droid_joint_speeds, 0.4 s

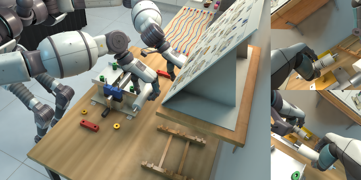R joints 142 38 -101 99 69 -68 65, 857 -96 961, 2 0 -100, 100 3 2, 33, tips 21 31 153, 33 85 155, 9 85 154. L joints 130 35 -94 90 46 -59 66, 965 80 928, 29 -2 -96, -96 6 -29, 33, tips 21 -31 153, 34 -84 155, 9 -85 154. Torso joints 284. Base. Camera 1121 -715 1607, -32 65 -68, 89 45 1

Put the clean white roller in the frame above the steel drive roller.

[0.16, -0.04, 0.07, 0.42, 0.04, -0.29, 0.41, 0.85, 0.000, 0.000, 0.000, 0.000, 0.000, 0.000, 0.000, 0.000, 0.000, -0.15, -0.12, -0.01, -0.49, -0.19, 0.45, -0.10, 0.85, 0.000, 0.000, 0.000, 0.000, 0.000, 0.000, 0.000, 0.000, 0.000, 0.001, 0.000, 0.000, 0.000]
